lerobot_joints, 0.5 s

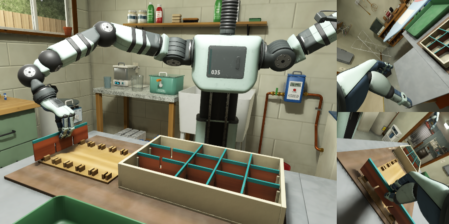R joints 118 56 10 56 10 -76 -134, 454 -500 72, 0 0 -100, 13 99 0, 1, tips 13 31 105, 18 44 106, 4 44 105, -11 40 103. L joints 156 56 55 115 73 -10 -34, 468 281 313, 0 0 -100, -100 0 0, 81, tips 13 10 103, 18 -89 104, 3 -89 105, -11 -90 102. Torso joints 741. Base. Camera 1095 -84 334, -96 -14 -25, -15 99 3
{"right_j1.pos": 118.2, "right_j2.pos": 55.8, "right_j3.pos": 9.6, "right_j4.pos": 55.7, "right_j5.pos": 10.1, "right_j6.pos": -75.7, "right_j7.pos": -134.2, "right_grip.pos": 1, "right_thumb_x.pos": 12.9, "right_thumb_y.pos": 30.7, "right_thumb_z.pos": 104.8, "right_index_x.pos": 17.6, "right_index_y.pos": 44.0, "right_index_z.pos": 106.1, "right_middle_x.pos": 3.6, "right_middle_y.pos": 44.2, "right_middle_z.pos": 104.6, "right_ring_x.pos": -10.5, "right_ring_y.pos": 40.4, "right_ring_z.pos": 102.8, "left_j1.pos": 155.5, "left_j2.pos": 55.6, "left_j3.pos": 54.9, "left_j4.pos": 115.3, "left_j5.pos": 73.3, "left_j6.pos": -9.5, "left_j7.pos": -34.0, "left_grip.pos": 100, "left_thumb_x.pos": 12.6, "left_thumb_y.pos": 10.3, "left_thumb_z.pos": 103.3, "left_index_x.pos": 17.7, "left_index_y.pos": -89.0, "left_index_z.pos": 104.3, "left_middle_x.pos": 3.4, "left_middle_y.pos": -89.5, "left_middle_z.pos": 105.3, "left_ring_x.pos": -10.5, "left_ring_y.pos": -90.1, "left_ring_z.pos": 102.1, "t1.pos": 741.3, "forward.pos": 0.0, "left.pos": 0.0, "turn_left.pos": 0.0}

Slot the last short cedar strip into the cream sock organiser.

{"right_j1.pos": 130.2, "right_j2.pos": 53.7, "right_j3.pos": 2.4, "right_j4.pos": 58.8, "right_j5.pos": 12.7, "right_j6.pos": -79.5, "right_j7.pos": -133.0, "right_grip.pos": 0, "right_thumb_x.pos": 12.9, "right_thumb_y.pos": 37.9, "right_thumb_z.pos": 102.8, "right_index_x.pos": 17.8, "right_index_y.pos": 40.0, "right_index_z.pos": 104.1, "right_middle_x.pos": 3.0, "right_middle_y.pos": 44.3, "right_middle_z.pos": 104.6, "right_ring_x.pos": -10.1, "right_ring_y.pos": 38.4, "right_ring_z.pos": 102.0, "left_j1.pos": 155.5, "left_j2.pos": 55.6, "left_j3.pos": 54.9, "left_j4.pos": 115.3, "left_j5.pos": 73.3, "left_j6.pos": -9.5, "left_j7.pos": -34.0, "left_grip.pos": 100, "left_thumb_x.pos": 12.6, "left_thumb_y.pos": 10.3, "left_thumb_z.pos": 103.3, "left_index_x.pos": 17.7, "left_index_y.pos": -89.0, "left_index_z.pos": 104.3, "left_middle_x.pos": 3.4, "left_middle_y.pos": -89.5, "left_middle_z.pos": 105.3, "left_ring_x.pos": -10.5, "left_ring_y.pos": -90.1, "left_ring_z.pos": 102.1, "t1.pos": 741.2, "forward.pos": 0.0, "left.pos": 0.0, "turn_left.pos": 0.0}
